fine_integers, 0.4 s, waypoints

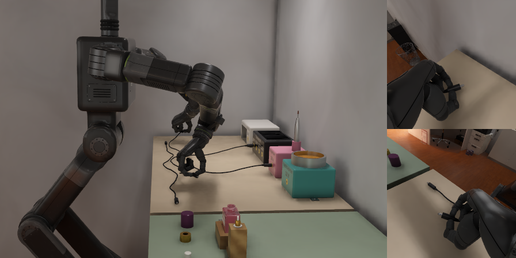R 291 -205 40, 16 -36 -92, -91 -41 0, 1, tips 18 34 106, 19 57 108, 6 43 65, -10 41 58, -21 41 52. L 257 523 41, 13 39 -91, 95 -32 0, 2, tips 18 -34 106, 18 -57 108, 7 -44 65, -9 -41 58, -21 -41 52. Base. Camera 248 -1657 484, 3 98 -19, 100 -3 1
29055,-20507,3973,24103,-15672,4973,132,1809,3383,10639,1919,5692,10766,645,4336,6468,-961,4098,5772,-2142,4102,5228,25681,52281,4071,-23205,-16590,-4925,163,1757,-3398,10627,1846,-5704,10773,658,-4418,6464,-948,-4113,5764,-2131,-4078,5235,0,0,0

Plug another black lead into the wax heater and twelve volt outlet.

35062,-21393,5328,26627,-12013,5579,0,1853,3708,10476,1967,5339,10587,645,4438,6389,-1062,4187,5695,-2139,4189,5142,32000,43616,5389,-25837,-13073,-5413,0,1777,-3739,10467,1919,-5289,10578,657,-4498,6378,-1049,-4199,5690,-2122,-4152,5209,-8,-2,3
